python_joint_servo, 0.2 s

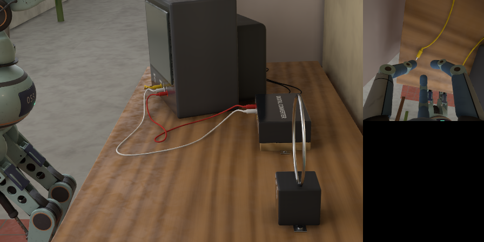R joints -30 57 47 -5 67 136, 571 337 89, 0 -1 -100, -25 -97 0, 34, tips 0 -25 146, 21 13 147, -21 13 146. Torso joints 252. Base. Camera 765 -1733 569, -10 93 -35, 99 8 -6
arm.servo_j([-0.520, 1.003, 0.827, -0.092, 1.176, 2.369])
arm.gripper.move(0.034)
arm.move_thumb(0.000, -0.025, 0.146)
arm.move_index(0.021, 0.013, 0.147)
arm.move_middle(-0.021, 0.013, 0.146)
torso.move(0.252)
base.move(0.000, 0.000, 0.000)

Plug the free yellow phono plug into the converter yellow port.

arm.servo_j([-0.519, 1.005, 0.823, -0.090, 1.178, 2.363])
arm.move_index(0.021, 0.013, 0.146)
